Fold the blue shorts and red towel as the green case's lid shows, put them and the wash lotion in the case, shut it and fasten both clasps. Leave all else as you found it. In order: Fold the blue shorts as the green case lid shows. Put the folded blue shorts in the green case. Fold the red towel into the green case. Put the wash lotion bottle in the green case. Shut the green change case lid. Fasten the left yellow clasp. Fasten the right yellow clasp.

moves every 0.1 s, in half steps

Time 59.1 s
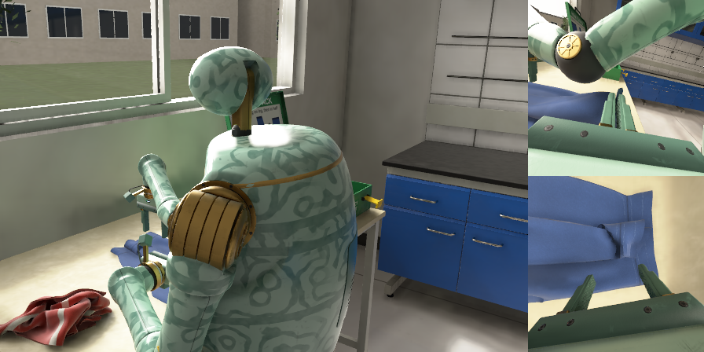C516 R416662633501600502419500558076e451630573 L458642553558497581581500442005e462650446

R517536508498500502500 L499494496507500495500
R511526505 L498496498506500497500
R506512503500500502500 L500496498
R502502500
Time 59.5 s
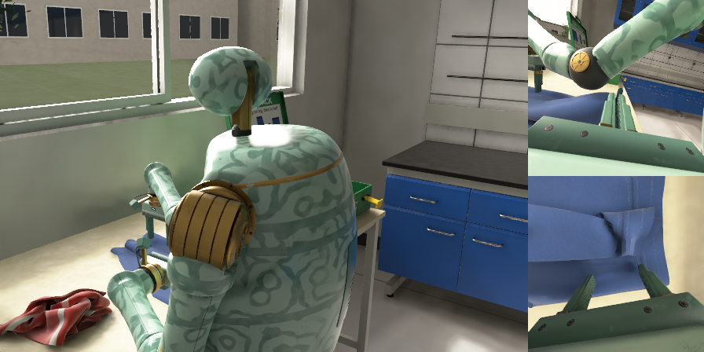C516 R420669635500600500419500558076e455633575 L458641552558491581582500442005e463650446

hold
hold
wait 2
R500500498
R502504498
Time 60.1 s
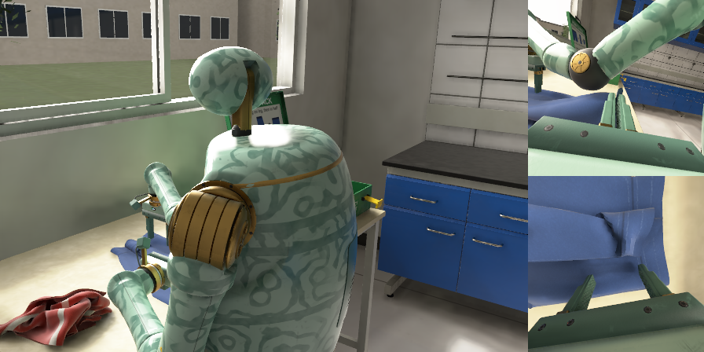C516 R419669635500600500419500558076e455633574 L458641552558491581582500442005e463650446

R502506498
R502504498
R502504496
R504506497
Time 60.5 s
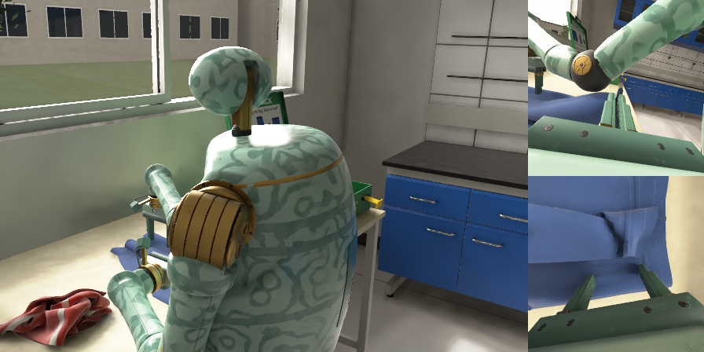C516 R420671634500600500419500558076e456634574 L458641552558491581582500442005e463650446

R504506497
R502504498
R502504498
R502506498
